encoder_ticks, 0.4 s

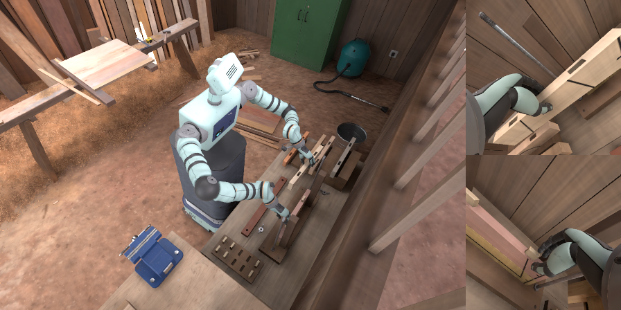R joints 100 58 -109 106 52 -58 118, 584 -169 171, 14 3 -99, 99 -1 14, 22, tips 13 23 104, 17 57 105, 3 57 105. L joints 50 42 -36 120 62 -114 97, 529 148 217, 13 0 -99, -99 -3 -13, 17, tips 12 -33 104, 18 -62 105, 4 -64 105. Torso joints 215. Base. Camera 710 -736 1286, -38 51 -77, 80 60 0
3183,2709,809,3258,2636,1386,3391,22,13,23,104,17,57,105,3,57,105,2616,2530,1639,3408,2750,748,3148,17,12,-33,104,18,-62,105,4,-64,105,215,0,0,2048

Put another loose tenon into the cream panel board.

3148,2821,778,3349,2575,1411,3379,22,13,22,104,17,56,105,3,57,105,2708,2348,1556,3299,2709,648,3258,3,13,-49,98,17,-55,104,4,-56,103,217,0,0,2048
